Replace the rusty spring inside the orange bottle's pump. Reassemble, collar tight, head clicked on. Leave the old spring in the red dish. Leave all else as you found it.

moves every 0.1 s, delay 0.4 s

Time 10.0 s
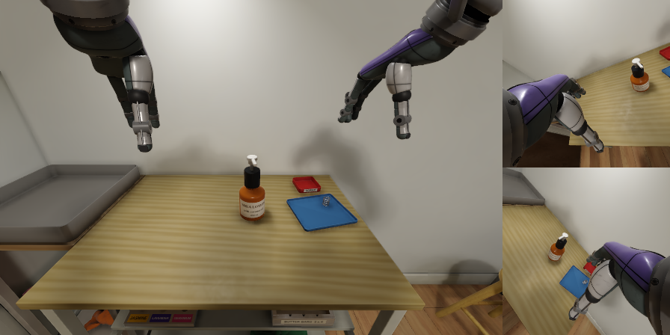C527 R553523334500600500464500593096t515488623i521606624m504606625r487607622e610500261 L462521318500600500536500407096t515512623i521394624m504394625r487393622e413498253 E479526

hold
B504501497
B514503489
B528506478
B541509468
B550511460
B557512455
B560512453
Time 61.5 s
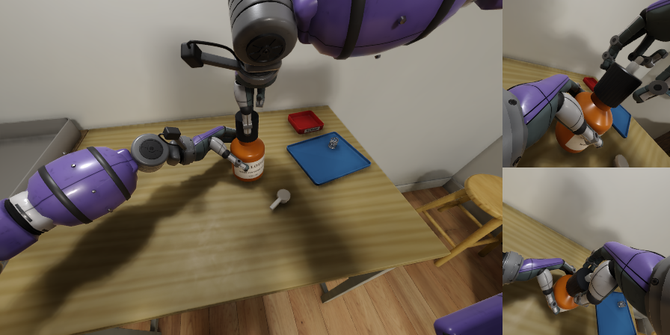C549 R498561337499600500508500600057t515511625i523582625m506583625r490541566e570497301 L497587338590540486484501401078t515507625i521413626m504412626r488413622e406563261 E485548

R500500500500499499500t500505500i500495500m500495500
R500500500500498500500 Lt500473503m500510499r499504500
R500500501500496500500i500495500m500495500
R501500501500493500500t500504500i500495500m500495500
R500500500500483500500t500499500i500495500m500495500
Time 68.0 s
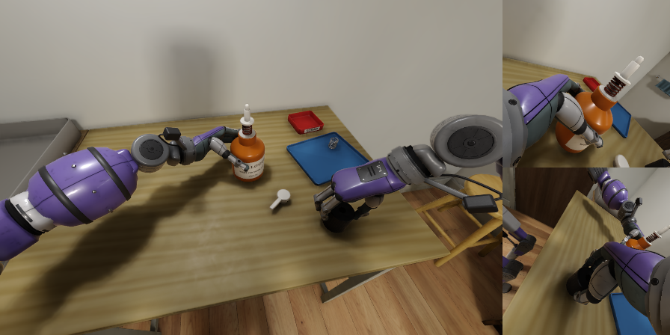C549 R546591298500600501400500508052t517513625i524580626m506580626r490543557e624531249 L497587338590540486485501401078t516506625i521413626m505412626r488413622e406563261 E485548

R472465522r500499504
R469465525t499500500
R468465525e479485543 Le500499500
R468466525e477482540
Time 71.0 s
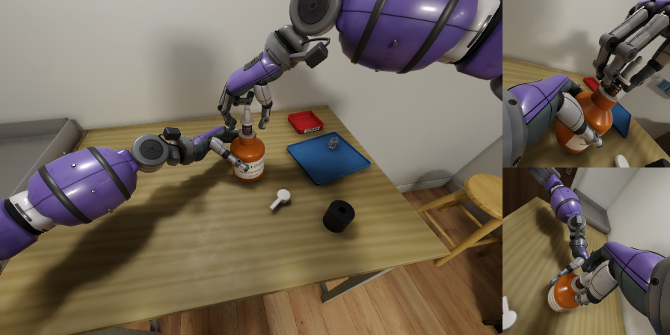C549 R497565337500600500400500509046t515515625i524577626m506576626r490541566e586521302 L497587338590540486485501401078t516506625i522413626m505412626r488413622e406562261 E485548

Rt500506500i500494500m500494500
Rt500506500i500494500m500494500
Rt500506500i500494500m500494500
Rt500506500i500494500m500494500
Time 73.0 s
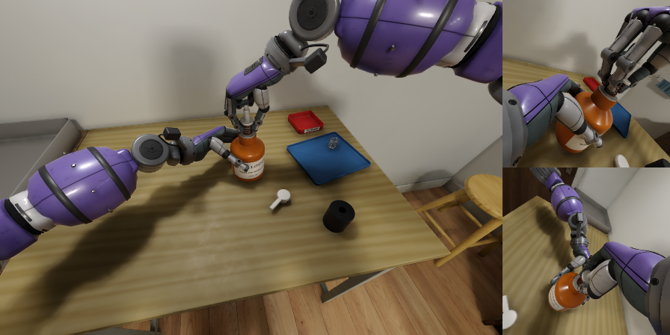C549 R498566337500600500400500509014t516531624i523560626m506559625r490541558e586521301 L497587338590540486485501401078t516506625i522413626m505412626r488413622e406562261 E485548

R512486513500503500500
R522493523500507500500
R530499533500509500500
R536504539500511500500e508504496
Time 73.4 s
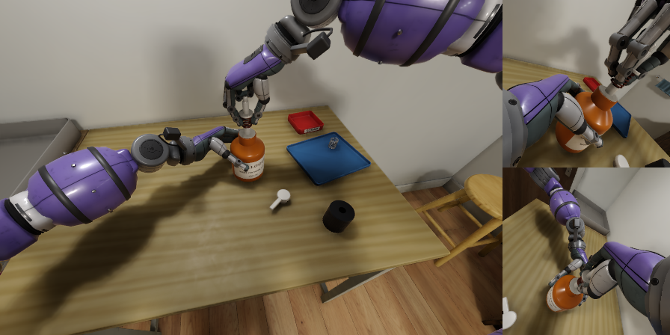C549 R498559338500600500400500509013t516531624i523560626m505559625r490542556e585518301 L497587338590540486485501401078t516506625i522413626m505412626r488413622e406562261 E485548

R537506541500511500500e505501497
R537509541500511500500
R537510540500512499500t501529488i498483493
R537511540500512499500
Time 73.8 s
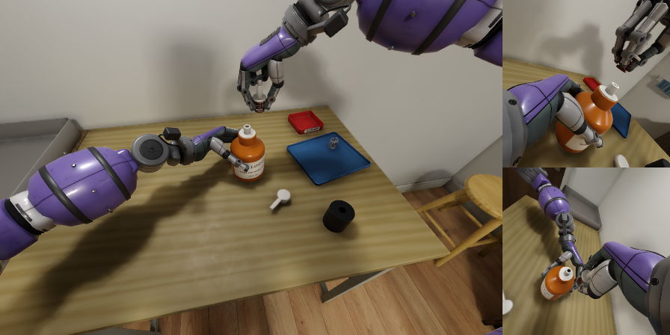C549 R508556349499600500402499519013t516531624i523560626m505559625r489543556e588519300 L497587338590540486485501401078t516506625i522413626m505412626r488413622e406562261 E485548

R536511540500511500500
R536511540500511500500
R535511540501511499500
R532513537501510499500
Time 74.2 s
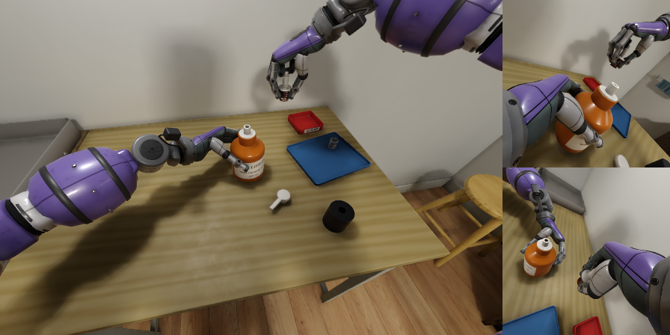C549 R525560366500600499407500536013t515531624i525559626m505559625r489543556e588521300 L497587338590540486485501401078t516506625i522413626m505412626r488413622e406563261 E485548

R527517531501509499500t505529488m500485493
R517526521501506500500
R508537511e490514504
R503547504500501499500t505526490i495486494m500487494r500501499
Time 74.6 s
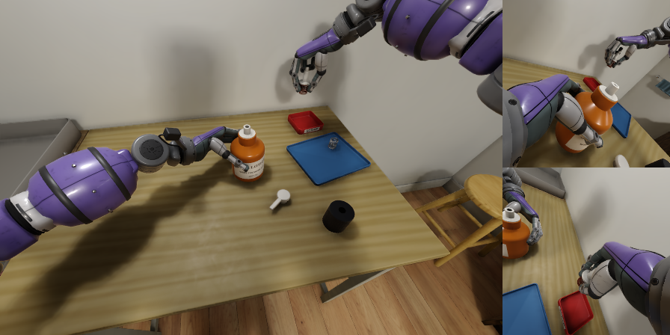C549 R540565383499600499414500551012t513531624i526558625m505560625r489543556e581525304 L497587338590540486485501401078t516506625i522413626m505412626r488413622e406563261 E485548

R500551502t505520493i496488495m500489495
R499545501
R499537500t503523492i497486495
R500522500
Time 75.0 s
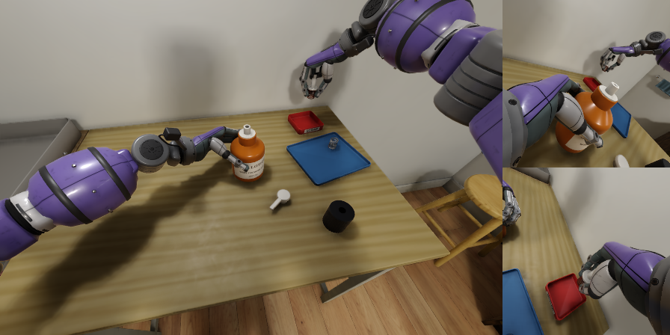C549 R547578390499600499418500557013t513531624i526558625m506560625r489543556e575531307 L497587338590540486485501401078t516506625i522413626m505412626r488413622e406562261 E485548

R500514500
Rt502525491
R500502500
Rt502526491i497485494m500489495
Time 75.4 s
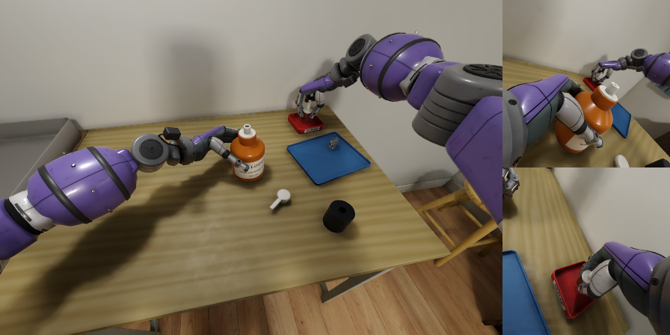C549 R547596390500600499418501557014t516530624i524559626m506559625r489544555e573539307 L497587338590540486485501401078t516506625i522413626m505412626r488413622e406562261 E485548

Rt502526490
Rt501520493i497488495m500491496
Rt500507498i499496499m499497499
R500501501500499500500t500499500i500501500m499500500
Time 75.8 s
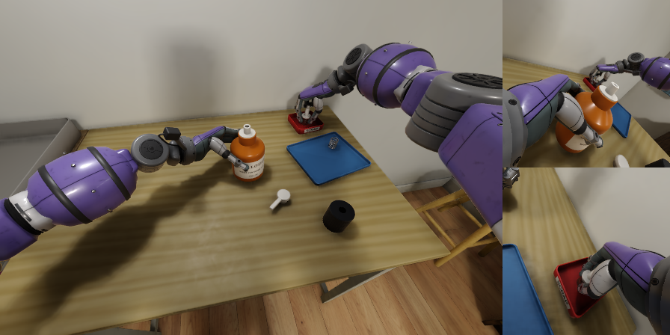C549 R547598390500600499418500557014t516530624i524559626m506559625r489544555e572540307 L497587338590540486485501401078t516506625i522413626m505412626r488413622e406562261 E485548

Rt500499500i500502500m499502500
Rt500499500i500502500m500502500
Rt500499500i500503500m500503500
Rt500495500i500507500m500507500r500499502
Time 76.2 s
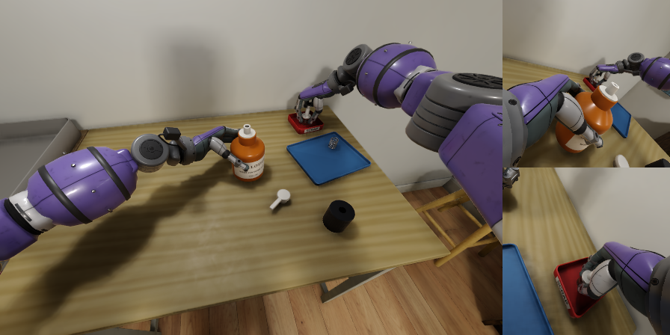C549 R547598390500600499418500557015t516529624i524559626m506559625r489544555e572540308 L497587338590540486485501401078t516506625i522413626m505412626r488413622e406562261 E485548

Rt500490500i500512500m500512500r501498506
R499499500i500512500m500512500r501497506
R500490500t499495500r500498507
R500478501500501500500r500499505
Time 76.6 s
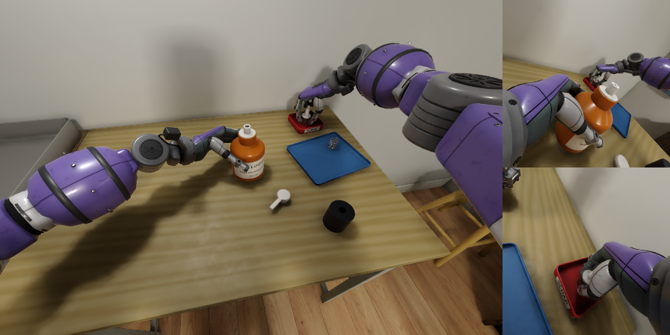C549 R547598391500600499417500556020t516527624i524563626m506562625r489544555e571540308 L497587338590540486485501401078t516506625i522413626m505412626r488413622e406562261 E485548

R500466500
R501459500r500500502
R502465497500499500500e508480499
R504475494500497500500
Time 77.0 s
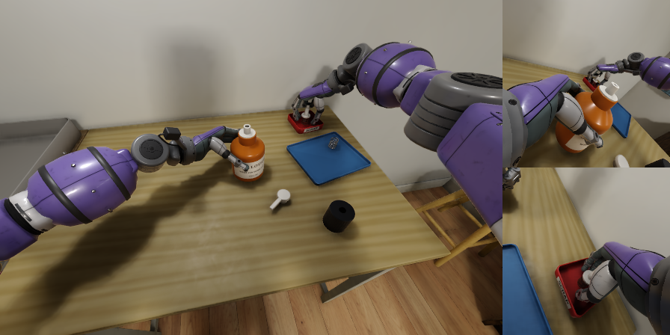C549 R547595391500600499418500557042t515518624i524575626m506575625r490540563e573538307 L497587338590540486485501401078t516506625i522413626m505412626r488413622e406562261 E485548

R507489486500493500500
R511499478500489501500
R515504471500485501500
R517507467500483500500
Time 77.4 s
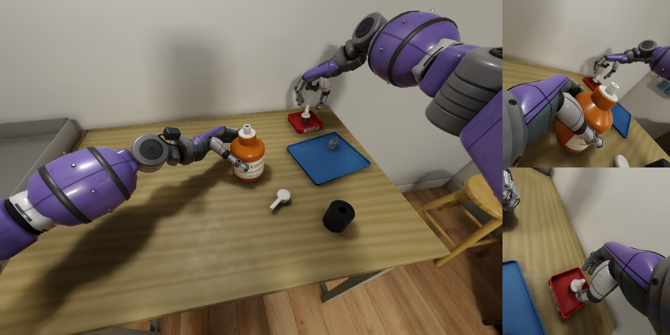C549 R548580390500600500417500556043t515518625i524576626m506576625r490540566e578530306 L497587338590540486485501401078t516506625i522413626m505412626r488413622e406563261 E485548

R518508464499482500500
R518508465499482500500e524501483
R517508468500484500500
R514509472500486501500
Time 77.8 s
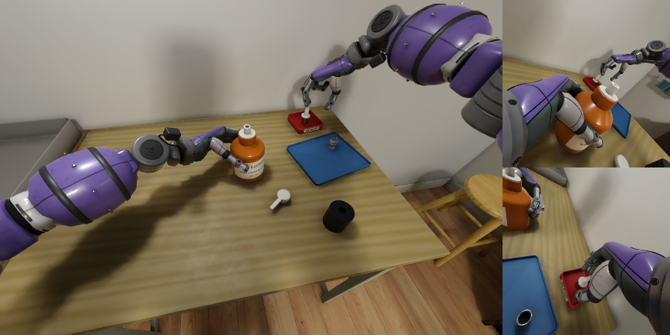C549 R553579379500600500408500540043t515518625i524576626m506576625r490540566e590531299 L497587338590540486485501401078t516506625i522413626m505412626r488413622e406563261 E485548

R510511481499490501500
R505512490499494500500
R502508496
R501505499
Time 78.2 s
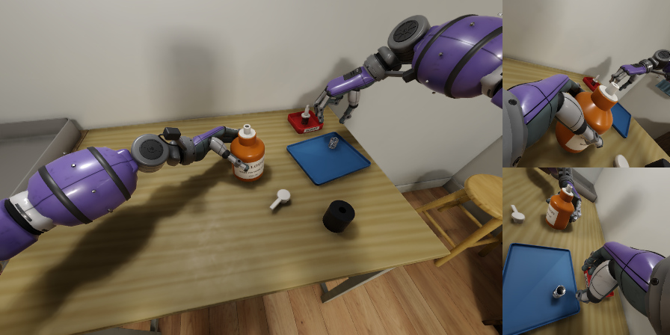C549 R560582365500600501401500517043t515518625i524576626m506576625r490540566e600532292 L497587338590540486485501401078t516506625i522413626m505412626r488413622e406562261 E485548

hold
hold
hold
hold
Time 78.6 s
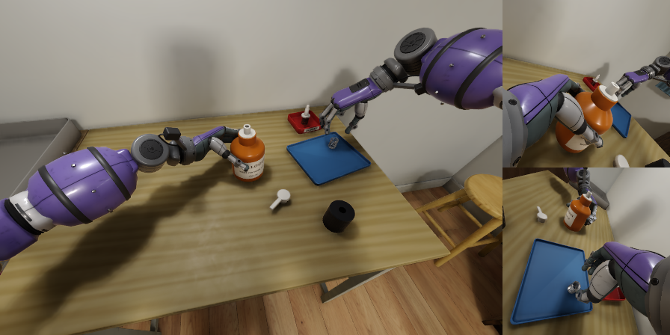C549 R562586360500600500400500509043t515518625i524576626m506576625r490540566e601534291 L497587338590540486485501401078t516506625i522413626m505412626r488413622e406562261 E485548

hold
R499506500t500506500i499494500m500495500
R499513499
R500516500i500494500m500495500
R500516500t500505500i500494500m500495500
R500515500t500504500i500494500m500495500
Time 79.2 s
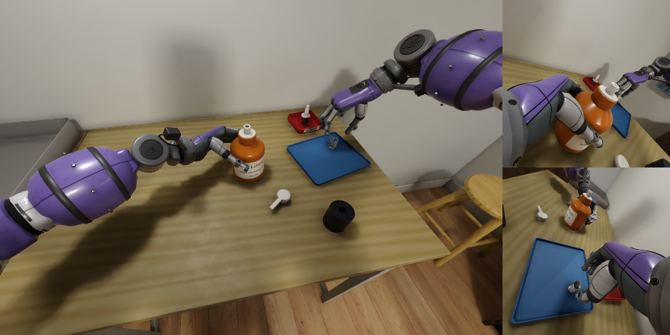C549 R562587360500600500400500509042t515518625i524576626m506575625r490540566e601534291 L497587338590540486485501401078t516506625i522413626m505412626r488413622e406562261 E485548

R500513500t500505500i500494500m500495500
Rt500505500i500494500m500495500
R500502500t500505500i500494500m500495500
Rt500505500i500493500m500495500
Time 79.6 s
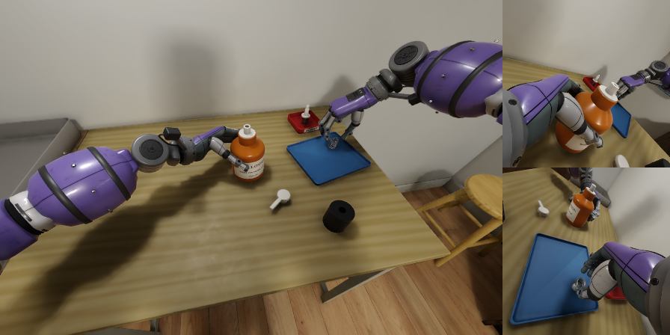C549 R562594360500600500400500509028t515525625i524567626m506568625r490540566e601537291 L497587338590540486485501401078t516506625i522413626m505412626r488413622e406562261 E485548

Rt500500499i500499499m500495500
Rt500504499i499496499m500499500
Rt501510497i499495498m500498498r500500499
Rt502515496i499493498m500497498r500500497
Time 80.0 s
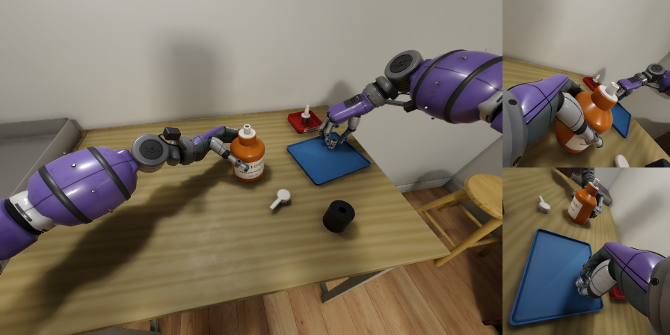C549 R562596360500600500400500509017t515529625i524561626m506562625r490540566e600537291 L497587338590540486485501401078t516506625i522413626m505412626r488413622e406562261 E485548

Rt502512497i499494498
Rr500500497
Ri499493498r500500497
R500499500
